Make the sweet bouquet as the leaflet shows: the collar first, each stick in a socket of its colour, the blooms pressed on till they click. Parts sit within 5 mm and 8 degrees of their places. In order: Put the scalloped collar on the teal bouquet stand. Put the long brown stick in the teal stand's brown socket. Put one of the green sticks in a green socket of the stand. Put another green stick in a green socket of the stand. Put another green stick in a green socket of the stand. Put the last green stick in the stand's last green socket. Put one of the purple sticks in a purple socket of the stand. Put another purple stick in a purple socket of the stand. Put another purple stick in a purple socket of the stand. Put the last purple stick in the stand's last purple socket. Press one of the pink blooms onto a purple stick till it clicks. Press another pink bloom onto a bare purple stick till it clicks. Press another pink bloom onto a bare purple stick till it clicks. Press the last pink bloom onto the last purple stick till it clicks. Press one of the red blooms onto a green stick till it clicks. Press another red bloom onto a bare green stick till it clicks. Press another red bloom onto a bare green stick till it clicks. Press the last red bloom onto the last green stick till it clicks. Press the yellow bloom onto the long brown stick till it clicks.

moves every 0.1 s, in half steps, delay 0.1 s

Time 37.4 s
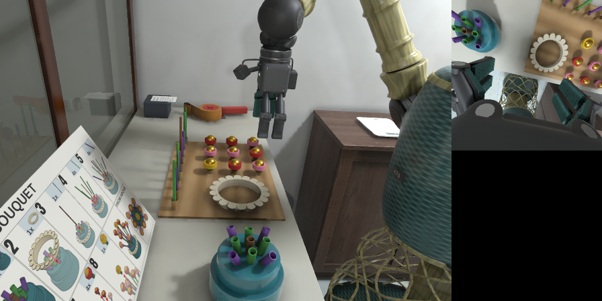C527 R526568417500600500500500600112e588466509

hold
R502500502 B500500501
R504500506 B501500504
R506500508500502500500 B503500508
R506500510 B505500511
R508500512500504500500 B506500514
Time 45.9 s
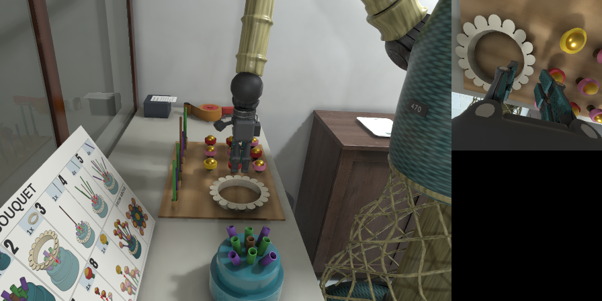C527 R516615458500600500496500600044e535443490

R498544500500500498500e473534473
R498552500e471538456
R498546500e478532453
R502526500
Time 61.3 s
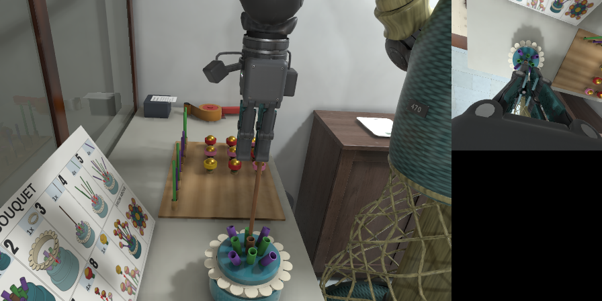C527 R514556365500600500496500600007e550432458

R500520502
R500520500
R502524500
R502530500
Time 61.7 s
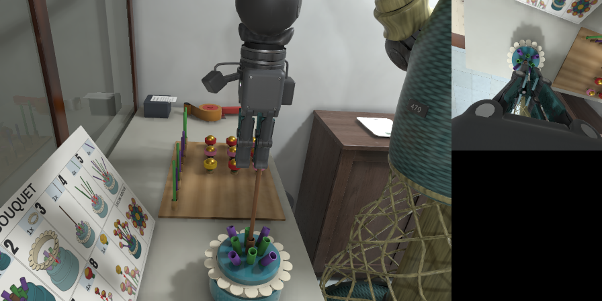C527 R514561365501600500496500600007e548434456

R500532500
R500528500
R502516500
R502504500
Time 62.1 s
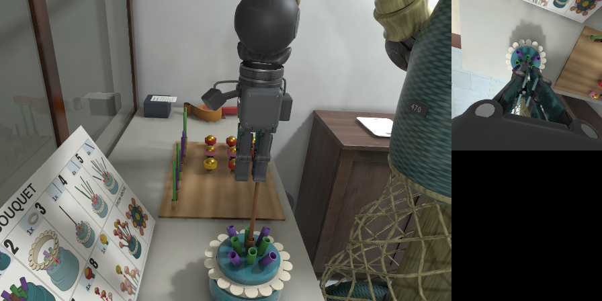C527 R514567365501600500496500600007e547436454

hold
R500500500
R500500500500500498519
hold
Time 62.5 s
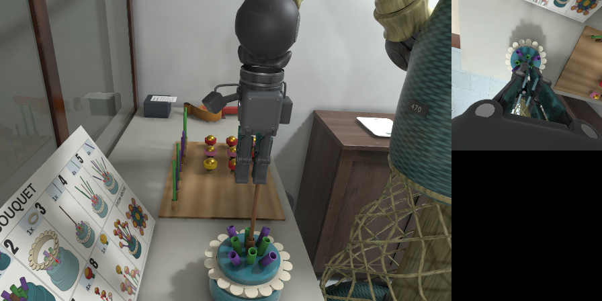C527 R514567365500600500496500600007e547436454

R500500500
hold
R500496500
R500482500
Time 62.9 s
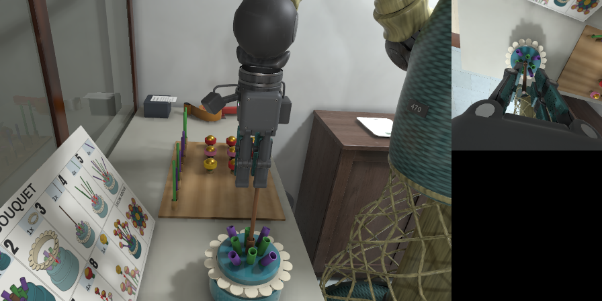C527 R514568365501600500496500600026e546437454

R500466500e505488517
R497458504
R492464511
R476478530
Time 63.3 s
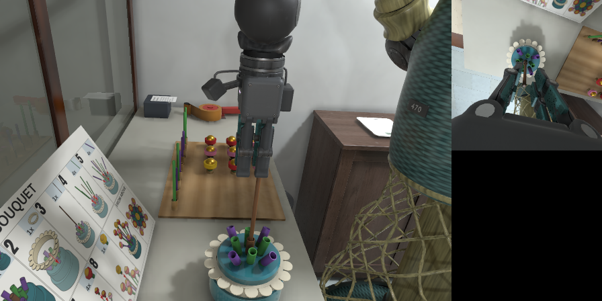C527 R514563365501600500496500600026e548434457

R458496551
R445512569e476510555
R439522578500500502500e471516560
R437528580
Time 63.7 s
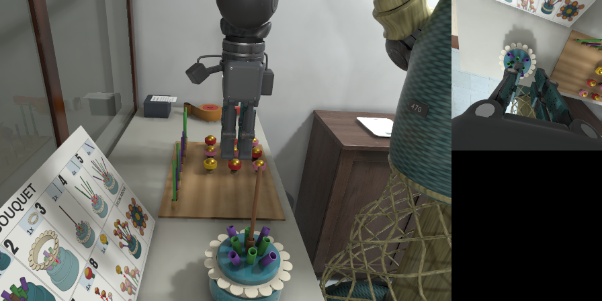C527 R505560375501600500496500600026e545434465

R438532580
R438534580
R439536578e472526552
R439538578e471530549
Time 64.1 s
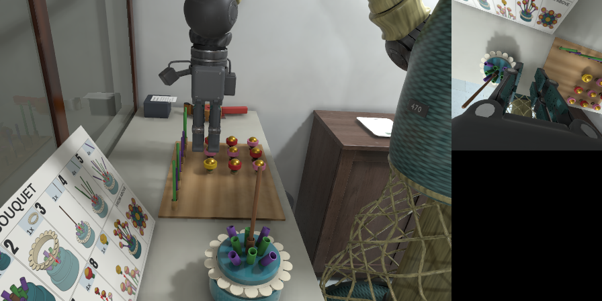C527 R492567393501600500496500600026e539438477

R439540578e473530546
R440542574e474532542
R442546573e474534540
R449548566e476534532
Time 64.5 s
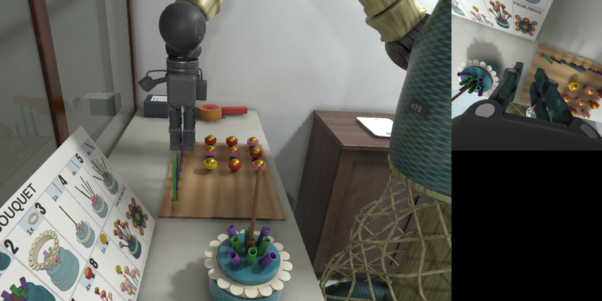C527 R478575410501600500496500600026e533446488

R457548555502500502500e479534525
R471540535e483526513
R487530516
R497520504
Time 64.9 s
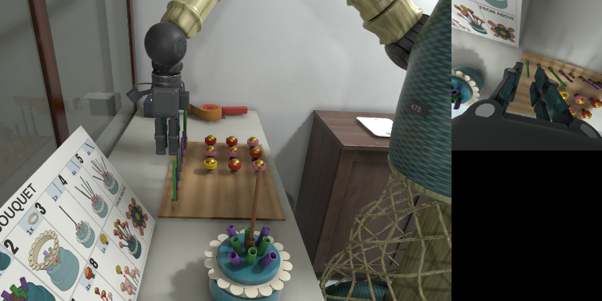C527 R469586422500600500496500600026e528453494

R500514500
hold
hold
hold
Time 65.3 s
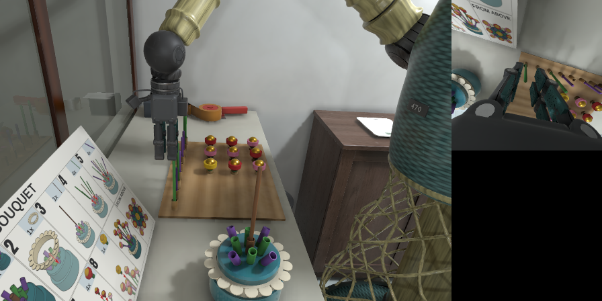C527 R468589422500600500496500600026e527455494

hold
hold
R502520500
R504540503498500498500
R504550503
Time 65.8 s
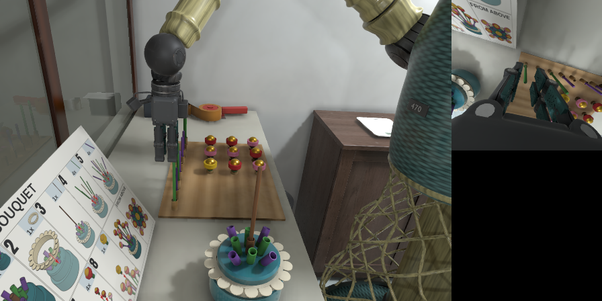C527 R469592422500600500496500600026e527455493

R502544502
R502526500
hold
hold
